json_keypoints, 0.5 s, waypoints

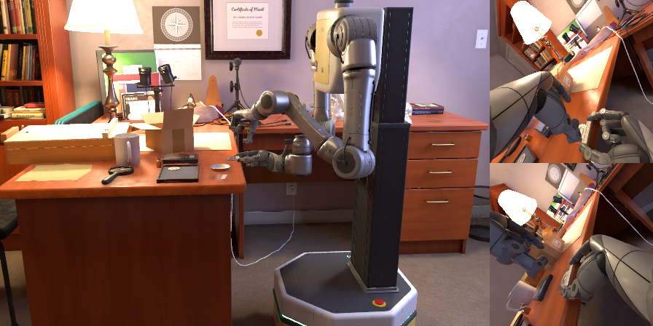R 414 -9 767, 99 11 1, 11 -99 -7, 32, tips 13 17 134, 18 83 135, 7 48 68, -11 46 60. L 412 -18 838, 27 -25 -93, -59 72 -36, 24, tips 15 -22 123, 17 -77 123, 7 -47 79, -11 -44 71. Camera 516 1695 1186, -7 -97 -25, -100 7 0
{"right": {"points": [294.7, -21.6, 766.1, 411.2, 17.1, 768.6, 416.8, -34.5, 764.9], "thumb": [13.1, 17.2, 134.0], "index": [18.2, 82.6, 135.4], "middle": [6.8, 48.3, 67.8], "ring": [-10.9, 46.3, 60.1]}, "left": {"points": [380.2, 11.7, 949.7, 399.3, -2.3, 830.0, 425.3, -34.0, 846.0], "thumb": [14.9, -22.1, 123.0], "index": [17.1, -77.4, 122.7], "middle": [6.8, -47.1, 79.3], "ring": [-10.9, -43.9, 70.5]}}

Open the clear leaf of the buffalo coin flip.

{"right": {"points": [294.8, -23.1, 761.8, 412.2, 7.9, 762.3, 416.1, -29.1, 760.3], "thumb": [15.1, 47.2, 127.0], "index": [19.5, 55.4, 128.5], "middle": [6.8, 48.3, 67.7], "ring": [-10.8, 46.2, 60.3]}, "left": {"points": [380.0, 3.7, 914.1, 400.1, -19.5, 795.7, 429.0, -51.6, 816.6], "thumb": [14.9, -20.0, 122.6], "index": [16.2, -81.3, 123.4], "middle": [6.8, -47.0, 79.5], "ring": [-10.9, -43.9, 71.2]}}
